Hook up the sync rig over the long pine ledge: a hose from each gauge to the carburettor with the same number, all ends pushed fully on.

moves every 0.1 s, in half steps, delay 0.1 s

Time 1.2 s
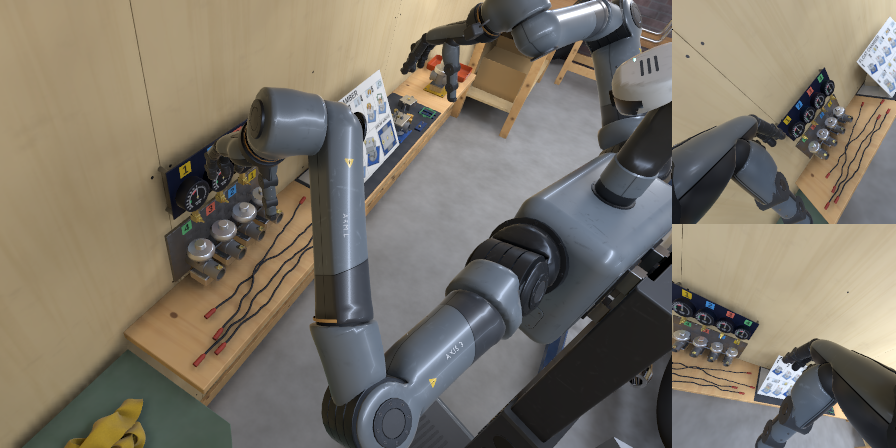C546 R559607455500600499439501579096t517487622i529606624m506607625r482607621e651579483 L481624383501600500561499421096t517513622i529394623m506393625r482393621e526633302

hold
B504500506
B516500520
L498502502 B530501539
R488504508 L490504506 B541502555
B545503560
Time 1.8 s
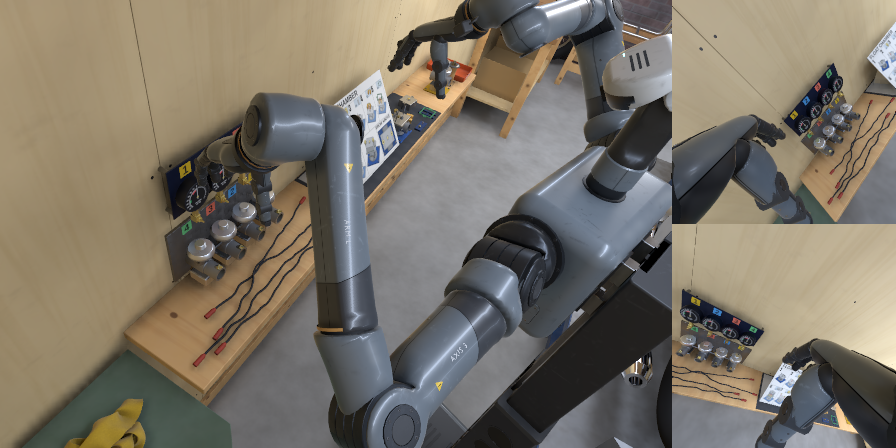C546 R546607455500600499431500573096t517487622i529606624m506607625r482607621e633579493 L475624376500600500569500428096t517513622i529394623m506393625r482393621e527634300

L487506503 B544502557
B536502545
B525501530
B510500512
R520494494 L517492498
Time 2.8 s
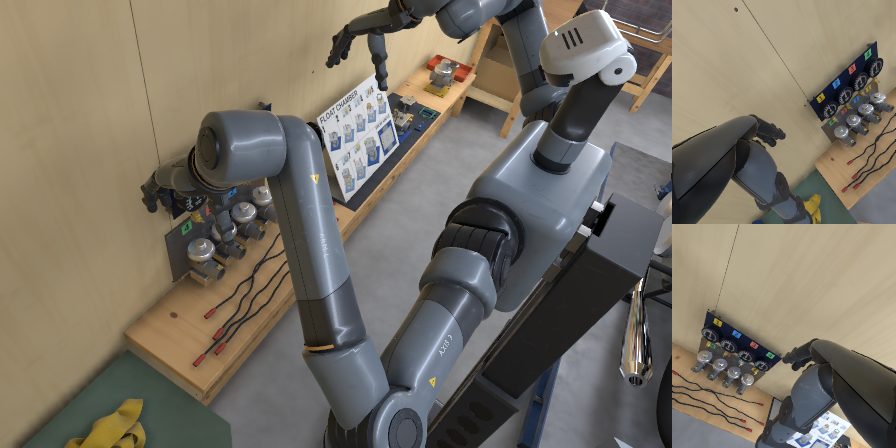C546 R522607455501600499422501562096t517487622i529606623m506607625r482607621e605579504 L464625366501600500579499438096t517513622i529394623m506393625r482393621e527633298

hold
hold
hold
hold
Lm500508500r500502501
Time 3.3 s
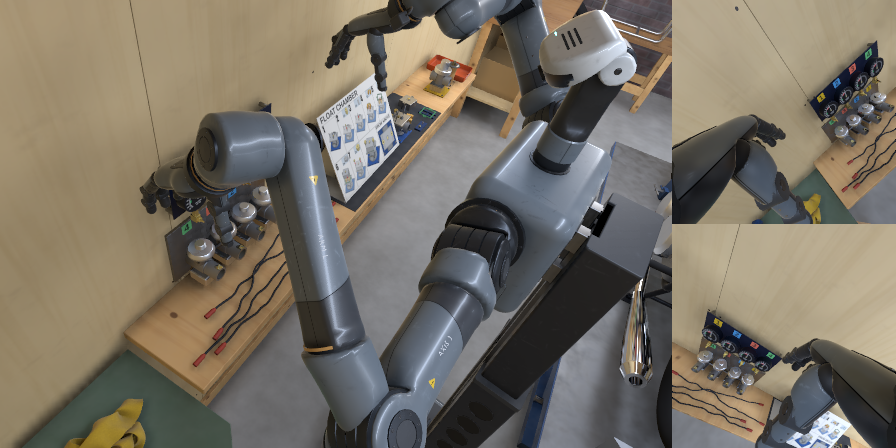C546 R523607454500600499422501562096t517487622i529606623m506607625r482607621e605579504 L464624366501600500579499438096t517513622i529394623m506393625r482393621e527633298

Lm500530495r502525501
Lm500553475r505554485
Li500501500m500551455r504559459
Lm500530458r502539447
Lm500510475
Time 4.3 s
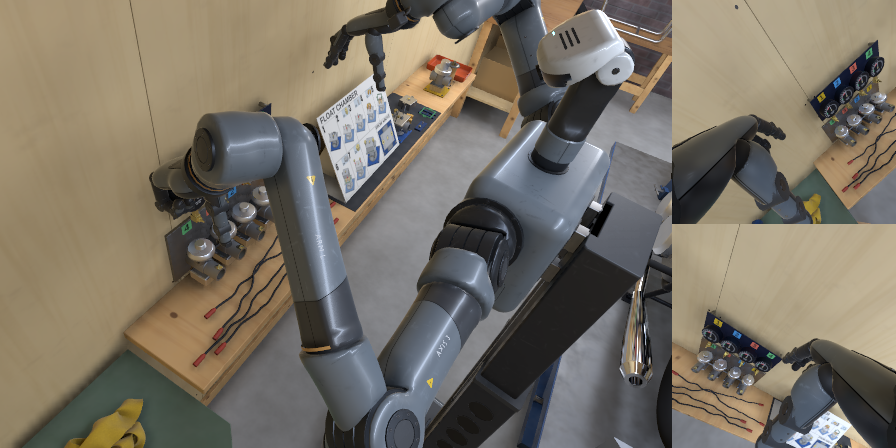C546 R522607454501600499422501562096t517487622i529606623m506605625r482606621e605579504 L464625365501600500579499438071t517513622i529395624m506456575r487460567e527633298

Rm500447475r505446485
Ri500499500m500448455r504441460
Rm500469458r502462447
Rm500490475r501486465
hold
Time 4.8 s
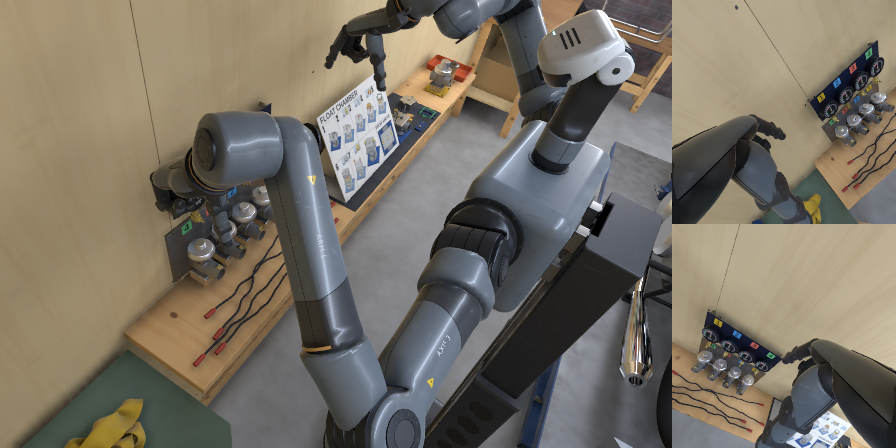C546 R522607454501600499422501562071t517487622i529605624m506544580r487541576e605579504 L464624366501600500579499438071t517513622i529395624m506456575r487460567e527633298

Rr500500495
R501510506497494497500t500503501i499492501m500500499 L498504510497504497500t500497501i499508501
R497548532480474487500t500508502i499486502 L486522544487522487500t500492502i499514502
R493586560463454481500t500512502i499484498r500500499 L472544580479538477500t500488502i499516498
R495598577452448487500t500510501i499487493 L459558589483540474500t500490501i499513493
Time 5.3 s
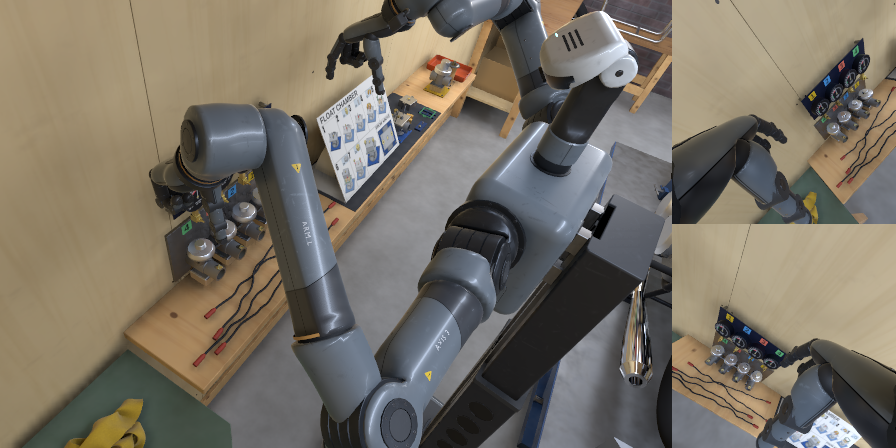C546 R523614457508599490414511551060t517492623i528594625m506544575r487540567e607584507 L462628370507599493571490430060t517508623i528406625m506456575r487460567e525628299

R501594578443450499500t500510497i499489486 L449564579495538478500t500490497i499511486
R514580567439460515500t500510492i499490487 L445570551519530490500t500490492i499510487
R524570557438470529500t500511487i499490492e610580529 L444576528541520499500t500489487i499510492e496488509
R529564545440482540500t500511486i499489497 L449584515557510509500t500489486i499511497e504538484
R529566543444494547500t500511491i499490499 L454592514566504515500t500489491i499510499
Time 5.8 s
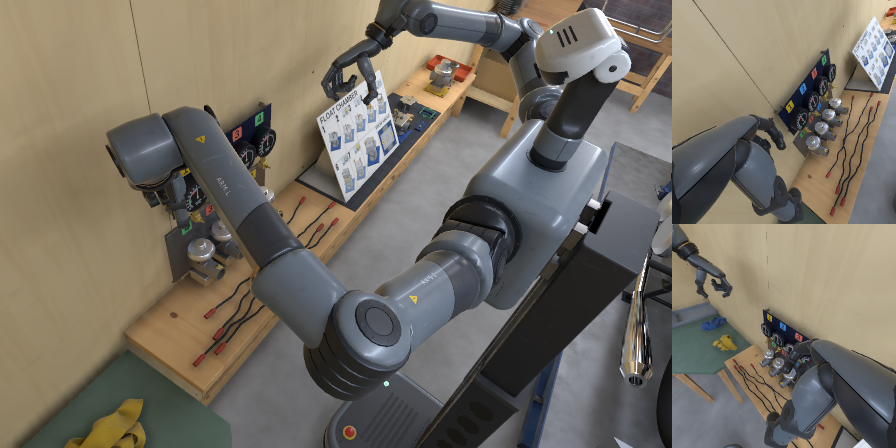C546 R526638475506580440401510504029t517512612i526573609m506544575r487540567e635612521 L447649388516598508547499412029t517488612i526427609m506456575r487460567e519610307

R527574543456504550500t500511496i499495500 L465602521571496522500t500489496i499505500
R524586540466512550500t500510499i499495500 L475614527572486527500t500490499i499505500e542662460
R520596529479518549500t500510500i500495500 L496618520565476529500t500490500i499505500e566666470
R521606517492524545500t500508500 L512618509557468531500t500492500e588662483
R521612507505530542500t501501498i500494497m500500499r500500499 L528614496542460534500t501499498i500506497m500500499r500500499e604640495
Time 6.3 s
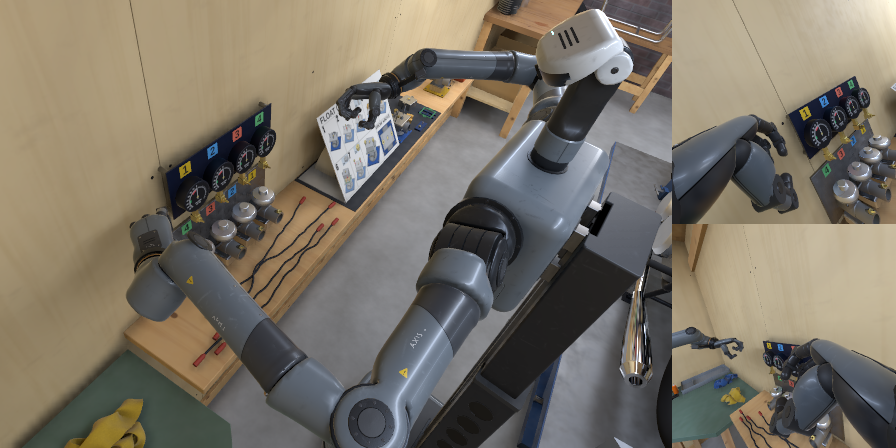C546 R530661483466556424407467517009t517528608i525563609m506544575r487540567e656629517 L442678394488578562551559437009t517472608i525437609m506456575r487460567e532649299

R520618502515536540500t500496500i500499500m500501500 L538614486525456532500t500504500i500501500r500499500e611620507
R517624506527544535500t499500500m500500501 L540604485508458526500t499500500r500500501e594580509
R512624509537550529500t499502500m500500501 L536594488495464521500t499498500i500498501r500500501e563538502
R508620510543554518500t500503500r500500501 L529588490487468520500t500497500m500500501e525498491
R506614512547558509500t500502500i500501500e519586433 L525586489482470516500t500498500e494482488
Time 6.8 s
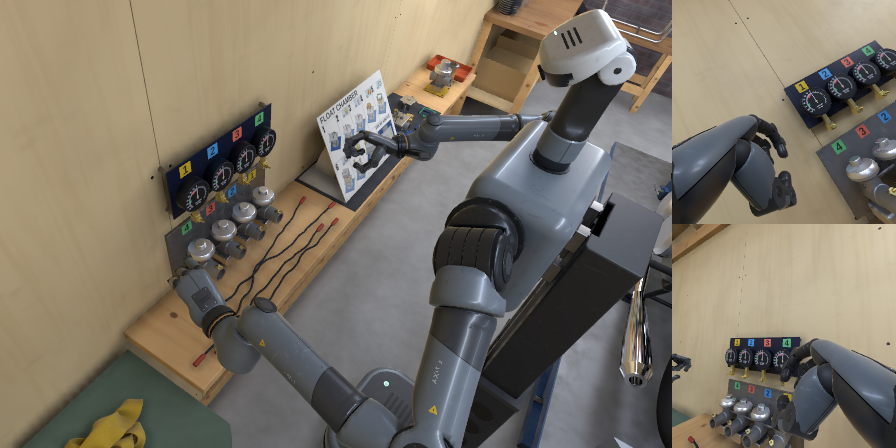C546 R533693487425555464434435537008t517529607i525562609m506544575r487540566e670661501 L450705391448566555552575459008t517471607i525438609m506456575r487460567e552666299

R503604513550558497500e501566451 L518582486475470513500e479480493
R501596515550556487500t500501500 L513578480471470512500t500499500e479494501
R502594519548554476500 L509576479467468511500
R501590521546552469500 L504572480463466510500
R498582520542550460500 L500562482462464506500
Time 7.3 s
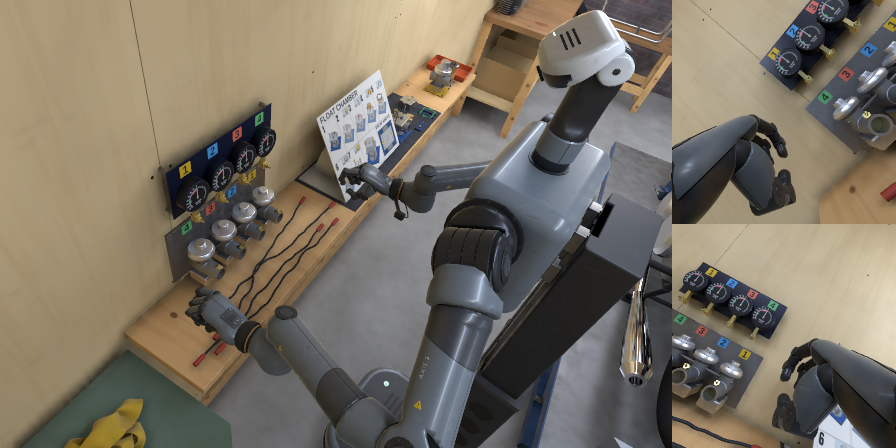C546 R534720494433567531443426536007t517530608i525563609m506544575r487540567e665678489 L453727384429569517556569454007t517470608i525438609m506456575r487460567e547667301

R496578520537548453500 L499556479459460501500
R492570517532546448500 L498548483459458499500
R488562516527546445500 L501542488458458495500
R485552513520546441500 L510534500458458486500
R481540510510544439500 L520528513460458479500
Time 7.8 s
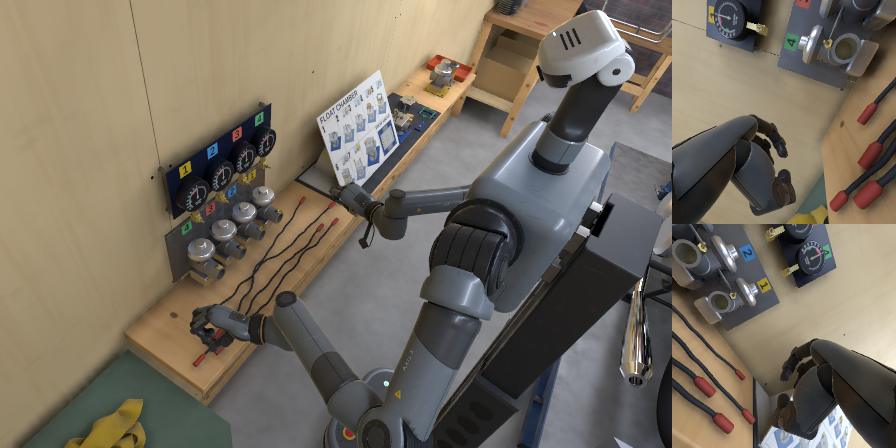C546 R534739501491572569428447546007t517530608i525563609m506544575r487540567e643693478 L454740379436567463576549457007t517470608i525438609m506456575r487460567e543679313

R478526507503544439500 L531520525463460473500
R477518503499544440500e368504466 L537514535466464470500
R484508498497528460500e407494483 L527508527478476479500
Re464494498
R502496502 L502496502
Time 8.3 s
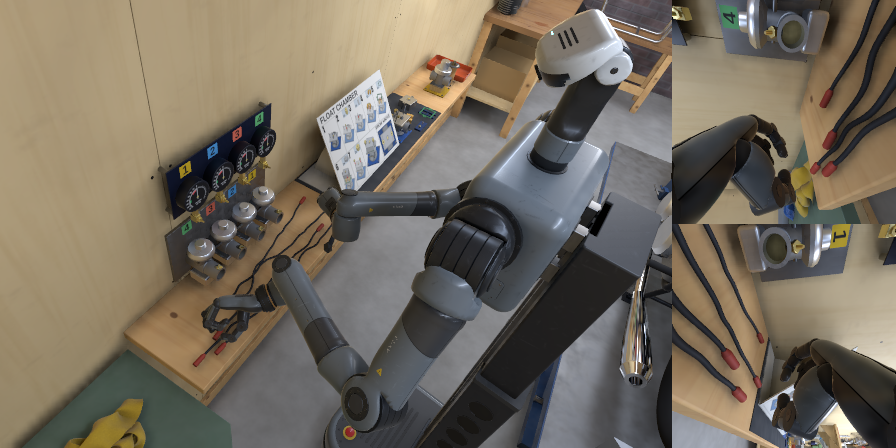C546 R532744501540565565429477567007t517530608i525563609m506544575r487540567e618695471 L461743384462565434592523469007t517470608i525438609m506456575r487460567e540689329

L502496500
hold
hold
R496502501
R496500501 L498500500
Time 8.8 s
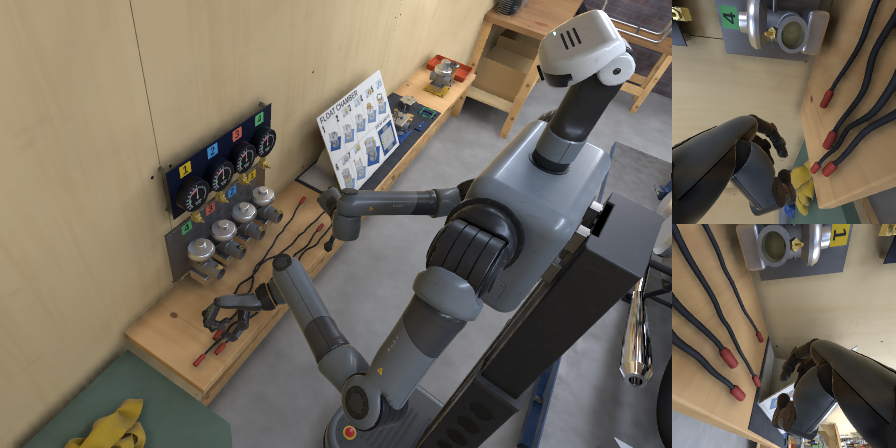C546 R532743501539565565429477566007t517530608i525563609m506544575r487540567e618695471 L461743384462565434592523469007t517470608i525438609m506456575r487460567e540689329

hold
hold
L500500500
hold
R500510500 L500510500
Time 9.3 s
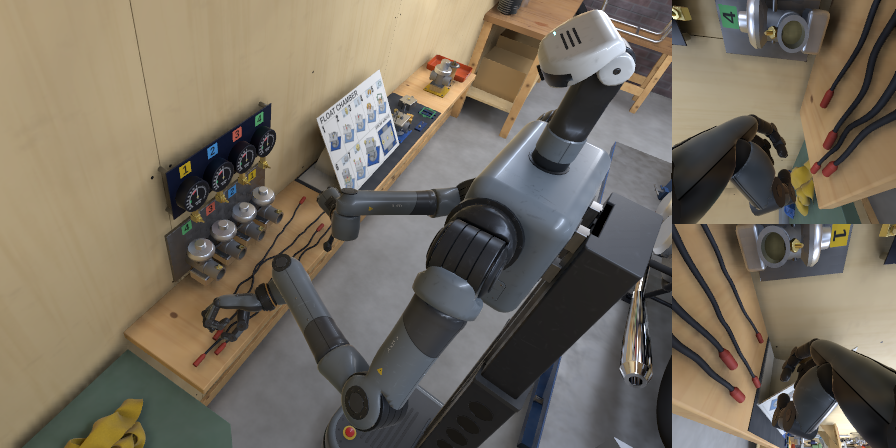C546 R532743501539565565429477566007t517530608i525563609m506544575r487540567e618695471 L461743384462565434592523469007t517470608i525438609m506456575r487460567e540689329

R504528499 L503528497500502500500
R509540498500498500500 L505540495
R509540498 L507540495
R506534499500498500500 L505534497500502500500
R506530499 L504530499
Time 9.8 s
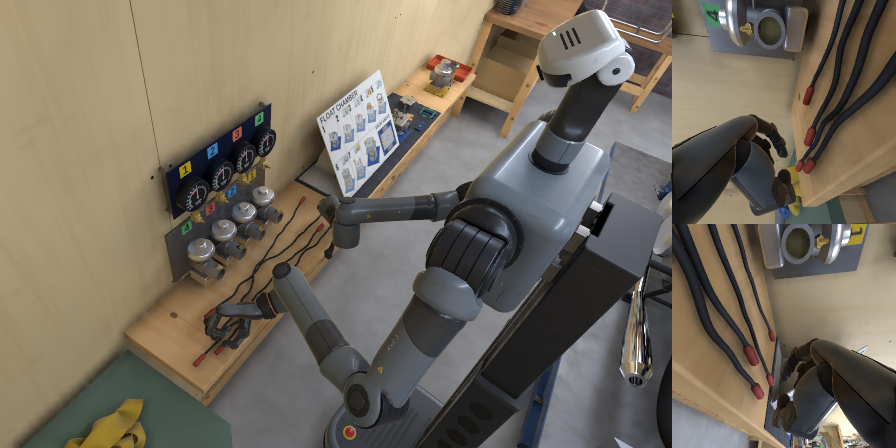C546 R534752501539565565428477565007t517530608i525563609m506544575r487540567e618695469 L462752383461565435592523468007t517470608i525438609m506456575r487460567e541690331

R504522499500498500500 L504522499
L502510498
hold
R500500500
hold
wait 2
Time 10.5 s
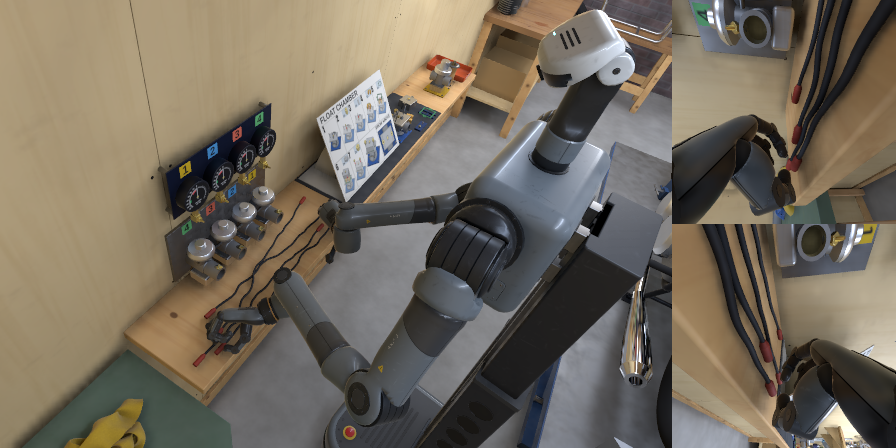C546 R534755501538565566427477565007t517530608i525563609m506544575r487540567e618695469 L463755382461565435592523468007t517470608i525438609m506456575r487460567e542690332

R502498500
L502498500
hold
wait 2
L502506500
R500498500 L504510501
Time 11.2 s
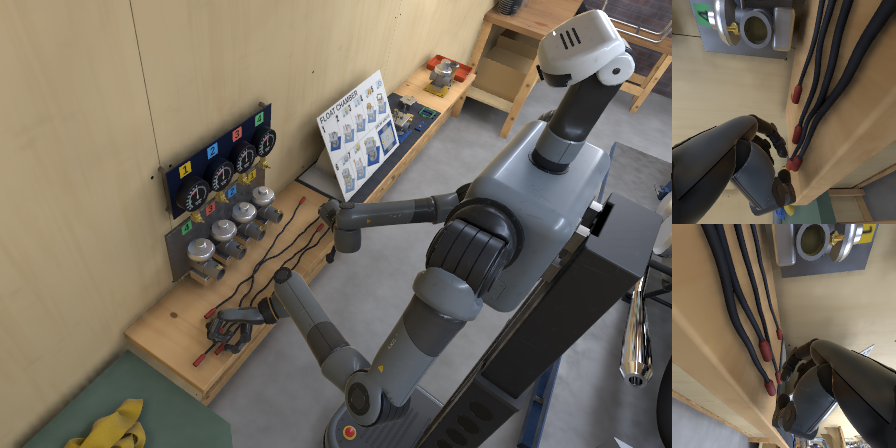C546 R534755501538565566427477565007t517530608i525563609m506544575r487540567e618695469 L463755383461565435592523468007t517470608i525438609m506456575r487460567e542691332

L504510501
R500498500 L502508500
R500498500 L504506499
R500496500 L509502496
L512500492
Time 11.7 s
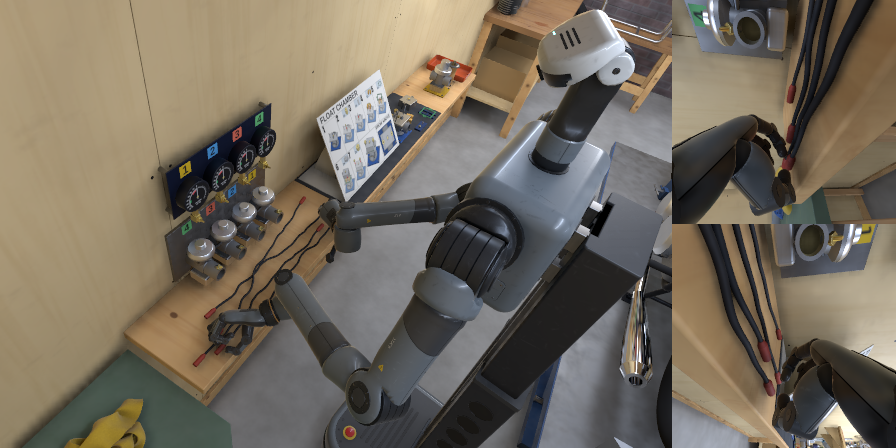C546 R534754501538565566427477565007t517530608i525563609m506544575r487540567e618695469 L464757382461565435592523468007t517470608i525438609m506456575r487460567e543691332

R502498502 L514500491
R502498502 L516500491
L514498491
R500498500500498500500 L510496494
L503494497
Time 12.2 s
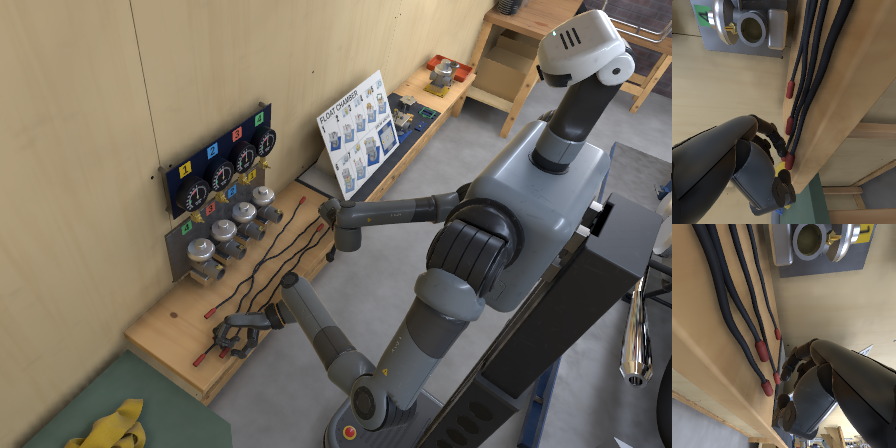C546 R534754501538565566427477565007t517530608i525563609m506544575r487540567e619695469 L468757380461565435592523468007t517470608i525438609m506456575r487460567e545690329

R500498502 L493484503
R500498502 L487476503
L489482502
hold
L500498500
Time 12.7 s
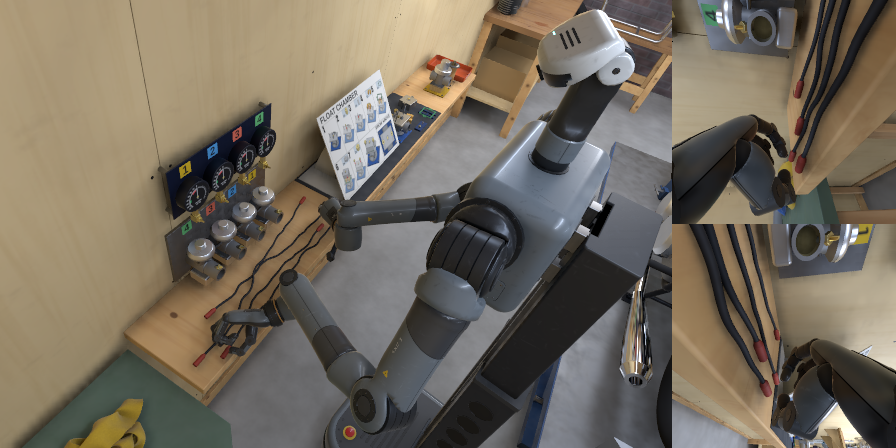C546 R534753502537565566427477564007t517530608i525563609m506544575r487540567e619695470 L466753380461565435592523468007t517470608i525438609m506456575r487460567e544690328

hold
R500502500 L500502500500498500500
R502516500 L500516500500490500500
R502530498 L500530500500484500500
R500532498 L502534500500488500500
R500526500 L502526500
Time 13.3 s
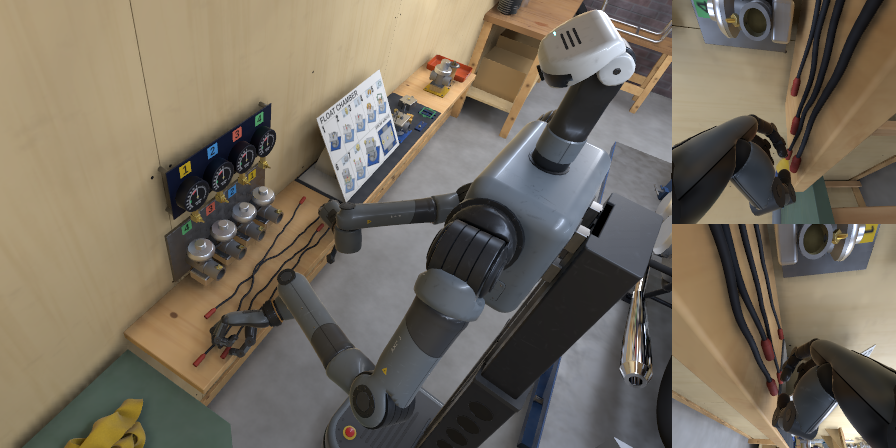C546 R535758501538565566427477564007t517530608i525563609m506544575r487540567e617696468 L466757380466565432594523475007t517470608i525438609m506456575r487460567e544692334

R500514500 L502514498
R502506498
L500506500t501501501
Rt502501501i500497500 Lt501499501i500502501
Rt501503501i499495500 Lt501497501i499504501
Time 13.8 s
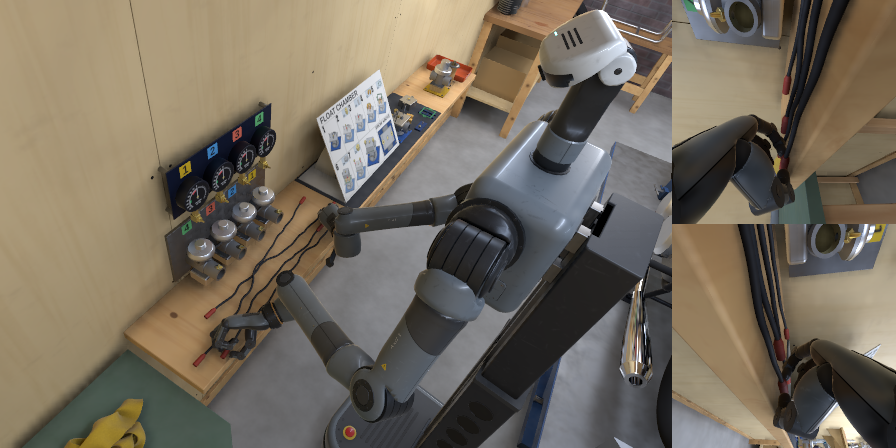C546 R534760501537565566427476564006t516531607i525563609m506544575r487540567e617695468 L467759380466565432594524476006t516469607i525438609m506456575r487460567e544692335

Lt501496500i499505500
Rt501504500i499495500 Lt501496500i499505500
Ri500495500 Lt501497500i500506500
Rt501503500i500495500
Rt501498499i500499499 Lt501498498i500504497m500500499r500500499
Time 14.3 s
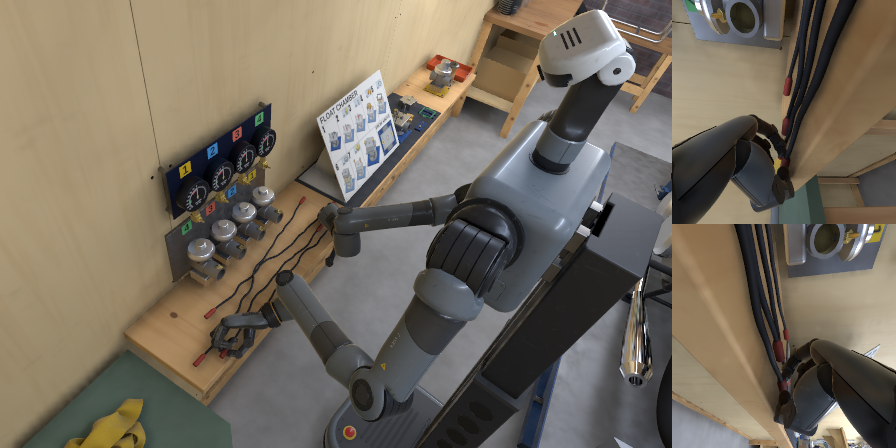C546 R534759502537565566427476564001t517535608i525560610m506544575r487540567e617695468 L466759381466565432594524476000t517465608i525441610m506456575r487460567e544692335

R504508499t501507496i499491495m500500498r500500498 Lt502489493i499513492m500500497r500500497
Rt503516490i499483488m500500497r500500497 L505508497t504480487i499520485
Rt504523486i498478484 Lt504479487i498521485m500500497r500500497
Rt504521487i498479485m500500497r500500497 Lt504478487i498522484m500500497r500500497
Rt505521488i498478485m500500497r500500497 Lt505478487i498523484m500500497r500500497
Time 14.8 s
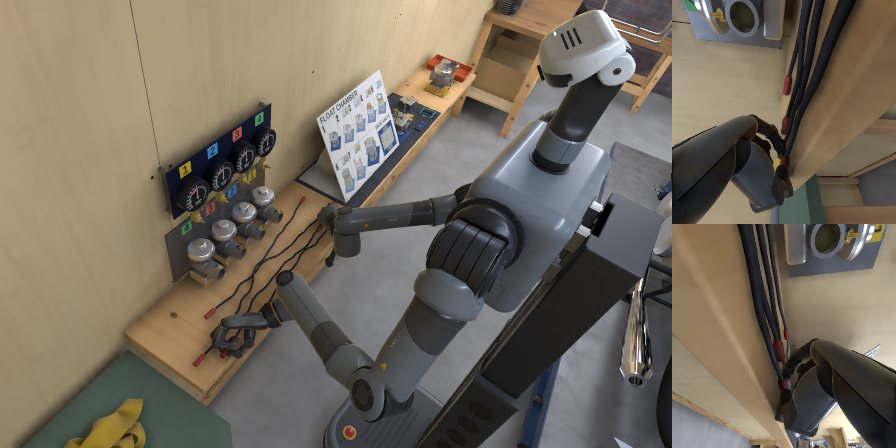C546 R534759502537565566427476564000t516536606i525559608m506544573r487540564e617695468 L466759380466565432594524476000t516464606i525441608m506456572r487460564e544693335

Rm500500497r500500497 Lm500500497r500500497
Ri498477484m500500497r500500497 Lm500500497r500500497
Rt506521487m500500497r500500497
R504504499 L503504497i498523483m500500497r500499497
R504486499m500500497r500501498 L503486497
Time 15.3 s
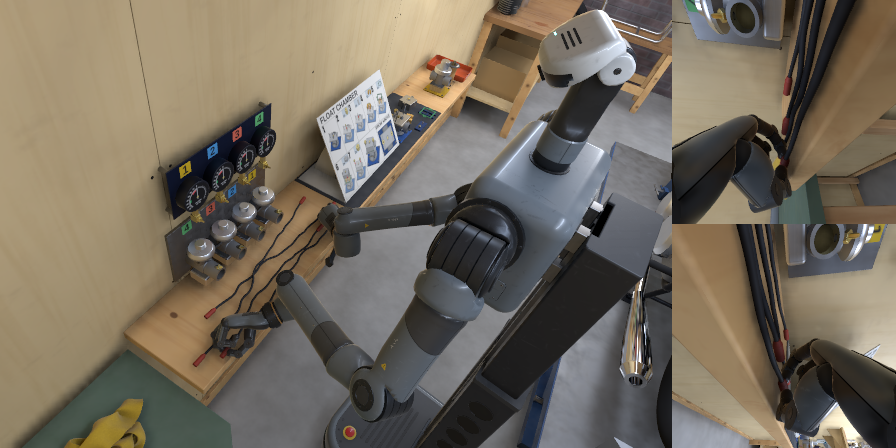C546 R534759501537565566427476564000t515537606i525558609m506544567r487540559e617696468 L466759381466565432594524476000t515463607i525441609m506456567r487459559e544693335

R507464497502498502500e525500516 L505464497500502500500m500500497
R514452491508484518500t506520488i498479484m500500497r500501498e559500528 L512450492506516510500t507480488i498522484m500499498r500499499
R527454481513472534500t506516491i499482487r500501498 L524450485512530519500t506484491i498518487m500499498r500499499
R530456478513468542500t507518489i499480485m500501498 L525452487516538522500t506488494i499515490m500499498r500499498
R523460479512466546500t507520488i498478483r500501499 L520454494518540520500t506487493r500499499
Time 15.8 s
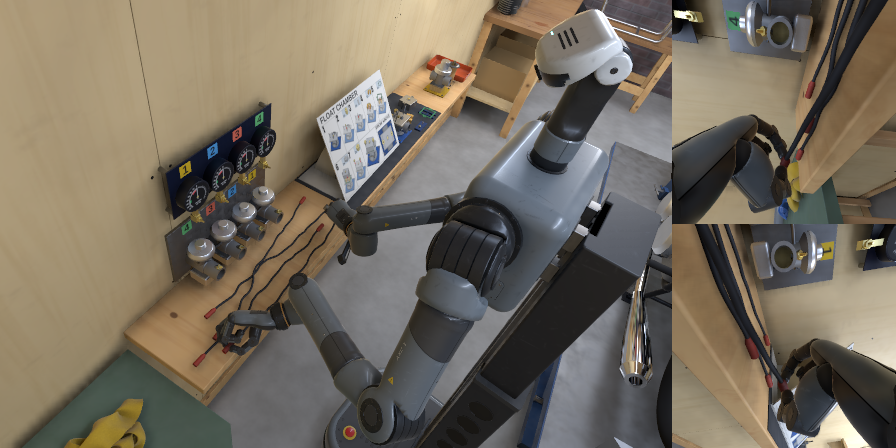C546 R538748499511565575425456549000t514537607i525558610m506544564r487542556e634695474 L470747379447565445585536461000t515464607i525442610m506455563r486458556e548686319

R510466482508464545500t507522487i498477482 L512458503518540519500t506485491i499517487
R501470486502464546500 L506460510519540517500t505482489i499519486
R495470487498464545500 L501460515521540515500t505480487i498521484m500500501
R489472483494464546500t508522486 L500458516524540514500t505478486i498523482
R484474482490464545500e517478533 L499458522524542512500
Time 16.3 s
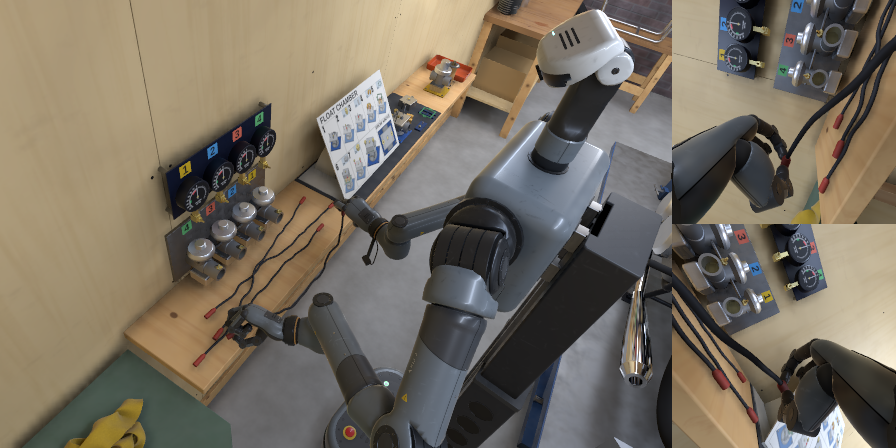C546 R536740495465559572436428528000t513537607i525558610m506545563r486543556e647691481 L470737382425563478562555444000t517464607i525442609m506455563r486457556e549674306

R477476483484464542500 L495458530524542510500
R467478484481464541500t509520488i499479483 L489458539525544508500
R461482481477464538500t509518490i499481485 L487458546525544506500e467466493
R454484477472464535500t509516491i499483487 L488458555526544504500
R445486473466464531500t507512494i499486490m500500499r500501499 L486458562526546502500t506479487i498521483
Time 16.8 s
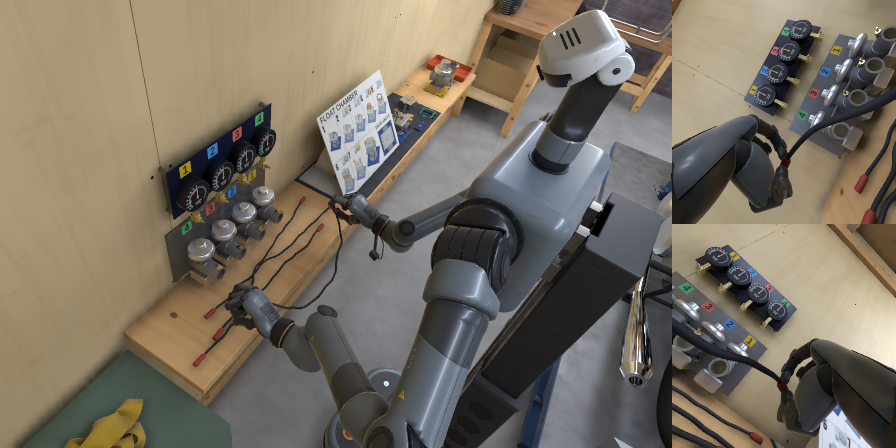C546 R525733487421547540460412526000t515536607i525558610m506545563r486543556e647686489 L468724396422556529531574440000t515464607i525442610m506455563r486457556e541661300

R435488469463464527500t505510495i499488492 L485456575527546498500t507479487
R426490463462462522500i499489492e438500513 L485454587528548496500t507478486i498523482
R416492454460464515500t504512494i499488492m500500501r500500501e428500508 L488454600526548496500
R408492446459464509500e420502500 L491452613524550493500
R405496440461466501500t504514492i499486490e418500492 L494452618522548493500
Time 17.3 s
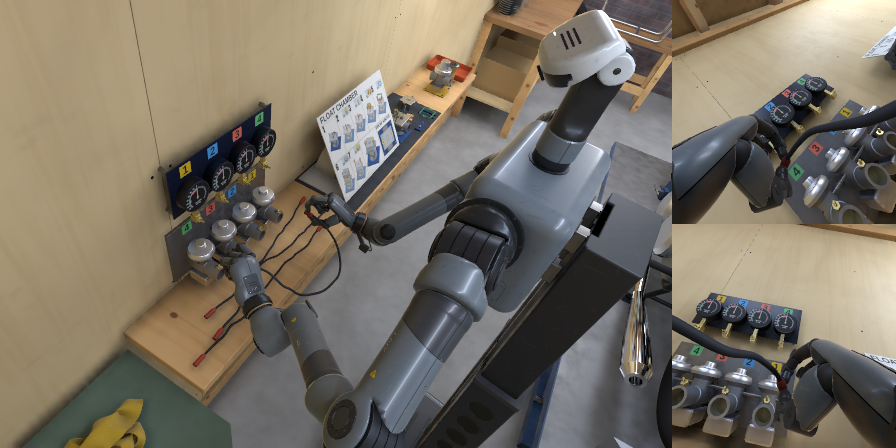C546 R506730476408538499465417543000t517535608i525557609m506545563r486543556e633686491 L466713419443547568510586449000t516464607i525442610m506455563r486457556e529661306

R405498438462468496500t505517491i499484488e416496489 L494452616520546492500
R413498448465468490500t505519489i499482486e420488492 L490454606519544490500
R426498465470472487500t505521487i498480484e431482497 L484456591517542489500
R457500482481482492500t506523485i499478482 L488470555510528494500
R487500495493494496500 L498490518t507479487i498522483
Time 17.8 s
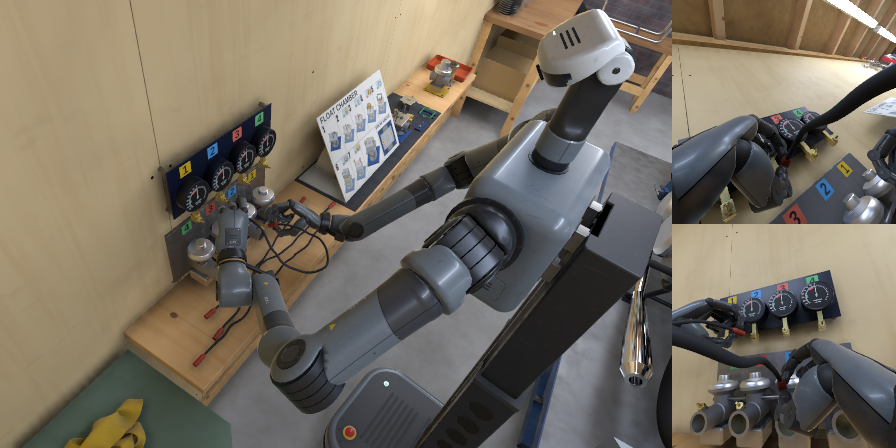C546 R483730461416537461447435555000t516535608i525557609m506545563r486543556e609684488 L463700448480536591499593463000t516464607i525442610m506455563r486457556e508662329

Rt506522487i499479484 Li498522482
Rt505518490i499482487m500500499r500500499 Lt507482490i499519486m500500499
Rt505513493i499486491m500501498 Lt506486493i499516489m500500498r500499499
Rt504510495i499489493 L498500502t505490495i499512492
R497504503m500499500 L495502503m500499500
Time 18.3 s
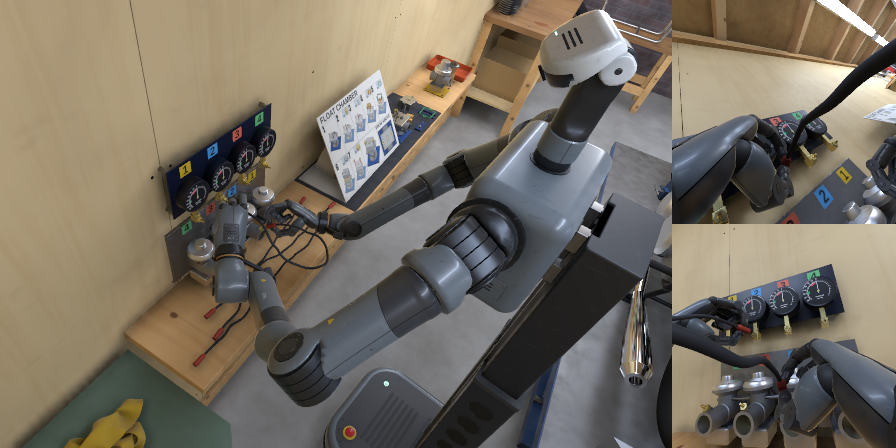C546 R483730461416537460446436555000t517535608i525557609m506546562r486543555e610684488 L464700448481536591499593463000t517465608i525442609m506455562r486456555e508662329

Rm500499501 Lm500500501r500500501
L500500500502500500500
hold
hold
hold
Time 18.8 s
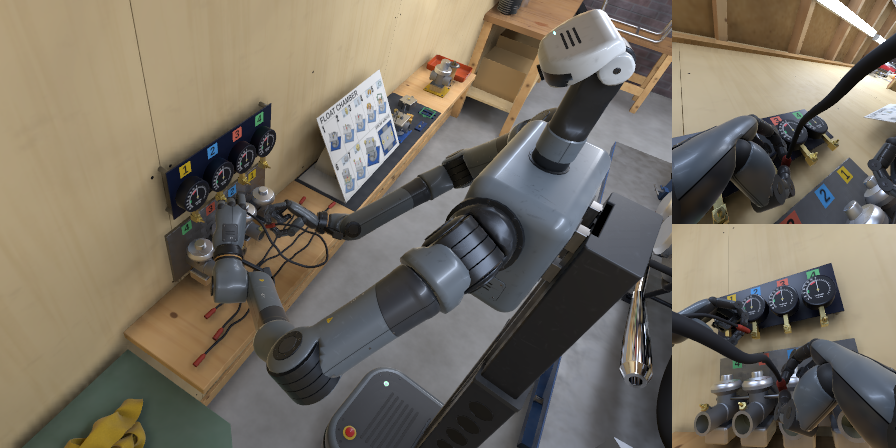C546 R483730461416537460446436555000t517535608i525557609m506545563r486543555e609684488 L463700448481535591499593464000t518465608i525443609m506455563r486456556e508662330

R498506502505506497500 L497500503502496502500
R495510503507512495500 L497502503503492505500
R496512501509514496500 L498502502503492505500
R496510501509512496500 L498502502503494505500
R496506501507508497500 L498500502503496505500
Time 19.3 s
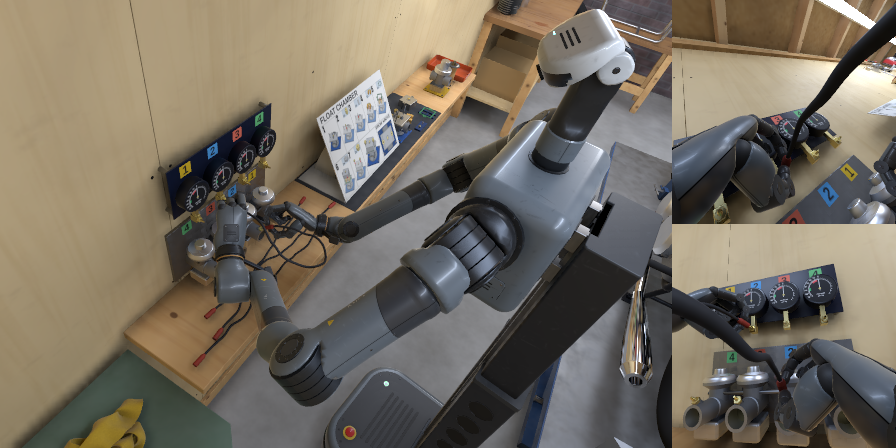C546 R482732462414541469449434556000t517535608i525557609m506545563r486543555e610685486 L462700449475533591498594465000t518465608i525443609m506455563r486456556e509664330

hold
hold
hold
hold
hold
R502498498 L502500498
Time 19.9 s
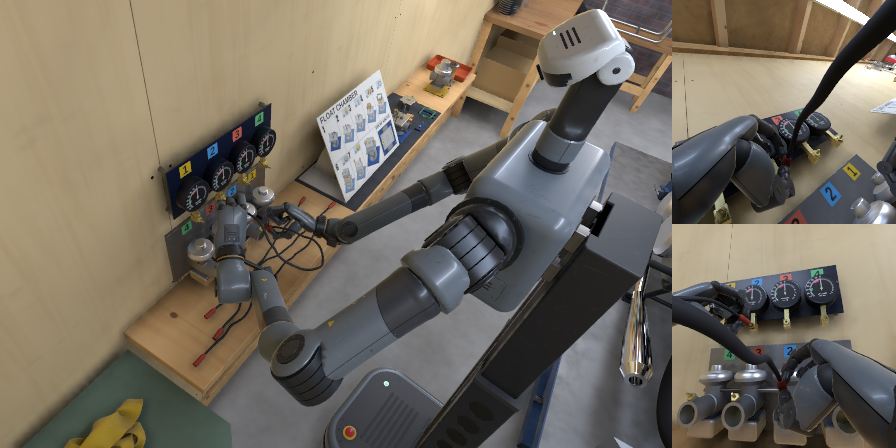C546 R482733462414542472450434555000t517535608i525557609m506545563r486543555e609686484 L462700449474532591496594466000t518465608i525443609m506455563r486456556e509665330

R502498498 L504500499
hold
hold
hold
R498502500 L494500501t502489494r500501500
R496504501 L489500504
